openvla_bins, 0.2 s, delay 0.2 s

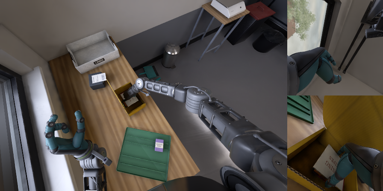R -114 16 901, -15 16 98, -83 51 -21, 64, tips 15 -7 124, 15 99 125, 6 44 64, -10 43 56. L -206 58 303, 16 -97 -18, 57 -6 82, 25, tips 15 -19 124, 16 -75 126, 6 -44 74, -10 -40 66. Base. Head -22 68. Camera 897, 0 -38 -93

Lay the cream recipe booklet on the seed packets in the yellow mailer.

127 129 132 128 128 128 131 128 126 128 128 130 128 128 128 128 128 128 128 128 128 128 128 128 128 65 128 128 128 128 128 128 128 128 128 128 128 128 128 128 128 128 128
